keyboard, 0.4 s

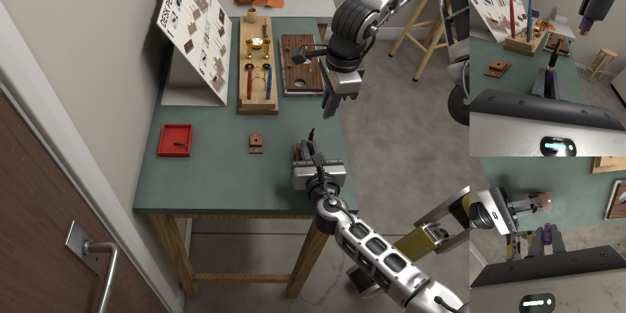R 202 540 533, 0 100 0, -12 0 99, 15. L 171 645 509, -6 17 98, 100 0 6, 13. Base. Camera 1553, -1 80 59, 100 1 0

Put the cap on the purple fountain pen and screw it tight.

R> a27 f5 s23 e3 x15 L> x12
